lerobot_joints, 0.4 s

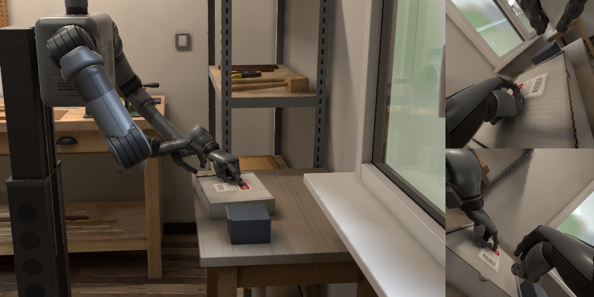R joints 32 26 -102 103 -48 -96 102, 386 40 137, 64 -7 -76, 76 15 63, 14, tips 17 31 123, 25 62 125, 6 62 125, -14 62 121. L joints 7 51 -54 92 -12 3 51, 492 138 38, 28 -28 -92, -66 64 -39, 0, tips 35 -78 94, 30 -111 121, 6 -40 65, -13 -38 59. Torso joints 809. Base. Camera 445 -1736 699, 1 96 -27, 100 -1 0
{"right_j1.pos": 31.9, "right_j2.pos": 25.8, "right_j3.pos": -101.6, "right_j4.pos": 103.3, "right_j5.pos": -48.1, "right_j6.pos": -95.7, "right_j7.pos": 101.7, "right_grip.pos": 15, "right_thumb_x.pos": 16.6, "right_thumb_y.pos": 31.2, "right_thumb_z.pos": 123.4, "right_index_x.pos": 24.9, "right_index_y.pos": 62.1, "right_index_z.pos": 124.6, "right_middle_x.pos": 5.6, "right_middle_y.pos": 62.1, "right_middle_z.pos": 124.5, "right_ring_x.pos": -13.9, "right_ring_y.pos": 62.0, "right_ring_z.pos": 121.0, "left_j1.pos": 6.7, "left_j2.pos": 50.5, "left_j3.pos": -53.9, "left_j4.pos": 92.2, "left_j5.pos": -12.3, "left_j6.pos": 3.5, "left_j7.pos": 51.1, "left_grip.pos": 0, "left_thumb_x.pos": 35.1, "left_thumb_y.pos": -77.7, "left_thumb_z.pos": 94.2, "left_index_x.pos": 29.6, "left_index_y.pos": -110.5, "left_index_z.pos": 120.6, "left_middle_x.pos": 5.6, "left_middle_y.pos": -40.0, "left_middle_z.pos": 64.9, "left_ring_x.pos": -13.0, "left_ring_y.pos": -37.5, "left_ring_z.pos": 59.5, "t1.pos": 808.5, "forward.pos": 0.0, "left.pos": 0.0, "turn_left.pos": 0.0}

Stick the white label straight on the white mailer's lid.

{"right_j1.pos": 31.9, "right_j2.pos": 25.7, "right_j3.pos": -101.5, "right_j4.pos": 103.1, "right_j5.pos": -48.1, "right_j6.pos": -95.7, "right_j7.pos": 101.7, "right_grip.pos": 15, "right_thumb_x.pos": 16.9, "right_thumb_y.pos": 31.8, "right_thumb_z.pos": 123.8, "right_index_x.pos": 25.3, "right_index_y.pos": 61.6, "right_index_z.pos": 124.7, "right_middle_x.pos": 5.6, "right_middle_y.pos": 61.6, "right_middle_z.pos": 124.5, "right_ring_x.pos": -14.1, "right_ring_y.pos": 61.6, "right_ring_z.pos": 120.5, "left_j1.pos": 9.6, "left_j2.pos": 54.0, "left_j3.pos": -57.8, "left_j4.pos": 95.2, "left_j5.pos": -11.4, "left_j6.pos": -0.9, "left_j7.pos": 53.8, "left_grip.pos": 0, "left_thumb_x.pos": 35.1, "left_thumb_y.pos": -77.1, "left_thumb_z.pos": 95.0, "left_index_x.pos": 28.5, "left_index_y.pos": -101.5, "left_index_z.pos": 123.8, "left_middle_x.pos": 5.6, "left_middle_y.pos": -40.5, "left_middle_z.pos": 65.4, "left_ring_x.pos": -12.8, "left_ring_y.pos": -37.3, "left_ring_z.pos": 59.5, "t1.pos": 808.1, "forward.pos": 0.1, "left.pos": 0.0, "turn_left.pos": 0.0}
